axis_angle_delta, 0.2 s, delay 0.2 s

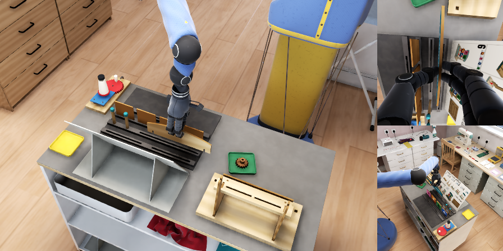R 861 -288 1021, 4 0 -100, 100 4 4, 0, tips 0 -12 176, 15 10 178, -15 10 177. Base. Camera 1704 129 2095, -61 -27 -74, -44 90 3

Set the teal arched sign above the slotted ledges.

position: 3.9 7.6 5.4; rotation: -0.73 0.64 -0.24 0.1; gripper: 0.0; thumb: 0.0 1.9 -1.0; index: 0.0 -1.6 -0.7; middle: 0.0 -1.5 -0.7
base: 0.0 0.0 0.0
